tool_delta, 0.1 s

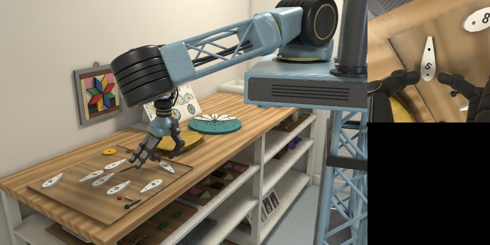R -90 539 1169, -3 100 -2, -86 -4 -51, 32, tips 0 -29 158, 30 125 157, 0 27 161, -30 122 159. Base. Camera 583, -1 32 95, 100 3 0

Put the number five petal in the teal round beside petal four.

R498499514500500501505t500497500i500500500m500502500r500504497 B500500500
